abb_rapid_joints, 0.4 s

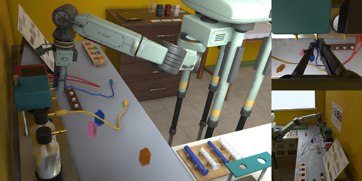R joints -44 110 79 71 78 100 -26, 833 54 180, 14 0 -99, -9 -100 -1, 15. Torso joints 562. Base. Camera 985 868 674, -42 -74 -53, -89 44 9
MoveAbsJ [-43.9,110.3,78.8,71.4,77.6,99.7,-25.6], vmax, fine, tool0;
g_MoveTo 14.8;
Set_torso [561.9];
Set_base [0.0,0.0,0.0];

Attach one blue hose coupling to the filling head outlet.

MoveAbsJ [-41.6,110.2,79.8,67.6,78.3,99.7,-23.9], vmax, fine, tool0;
g_MoveTo 0.3;
